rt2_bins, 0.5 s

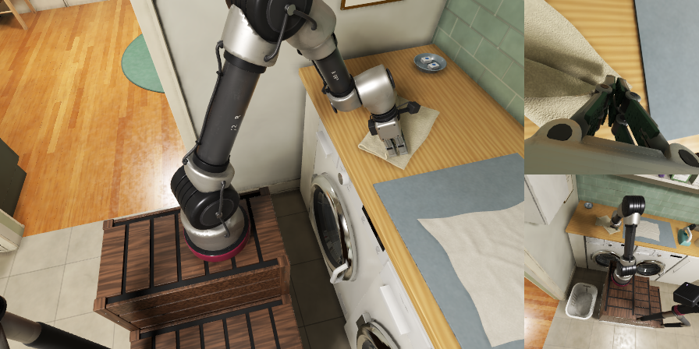R 359 -641 936, -17 -43 -89, -93 37 -1, 3. Camera -171 -160 1639, 61 -8 -79, -21 -98 -6

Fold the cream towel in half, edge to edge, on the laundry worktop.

0 128 128 128 128 128 128 196
